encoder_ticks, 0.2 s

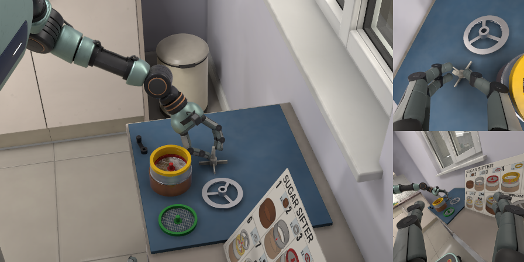R joints -4 24 77 115 -75 4, 451 -190 245, 34 94 -7, 88 -34 -34, 126, tips 0 -75 146, 12 74 147, -12 74 147. L joints -17 26 85 45 -32 27, 445 371 65, 61 -14 -78, -62 -70 -36, 19, tips 0 17 144, 12 -19 146, -12 -18 146. Torso joints 836. Camera 648 -853 1266, -14 72 -67, 98 19 0
1998,2321,2923,3357,1195,2094,126,0,-75,146,12,74,147,-12,74,147,1859,2345,3012,2564,1684,2360,19,0,17,144,12,-19,146,-12,-18,146,836

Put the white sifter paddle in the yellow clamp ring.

1997,2321,2924,3357,1195,2093,126,0,-75,146,12,74,147,-12,74,147,1867,2338,3002,2564,1684,2351,24,0,21,145,12,-20,146,-12,-21,146,836
